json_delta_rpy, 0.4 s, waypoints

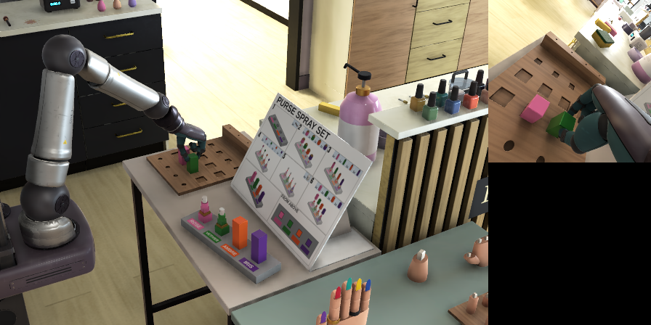R 531 205 62, 0 0 -100, 100 6 0, 9, tips 16 31 124, 15 66 125, 7 44 70, -10 40 62, -21 39 56. Base. Camera -84 -1344 1033, 39 76 -51, 89 -45 1

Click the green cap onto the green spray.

{"arm": {"position": {"x": -7.2, "y": -40.2, "z": 46.5}, "rotation": {"roll": 0.0, "pitch": 0.0, "yaw": 1.0}, "grip": 0.00, "thumb": {"thumb_x": 4.8, "thumb_y": 39.3, "thumb_z": -19.7}, "index": {"index_x": 8.1, "index_y": -40.1, "index_z": -20.9}, "middle": {"middle_x": 0.0, "middle_y": 0.0, "middle_z": -4.2}, "ring": {"ring_x": 0.1, "ring_y": 0.0, "ring_z": -3.9}, "little": {"little_x": 0.1, "little_y": 0.2, "little_z": -2.9}}, "base": {"forward": -0.1, "left": 0.1, "turn_left": 0.0}}
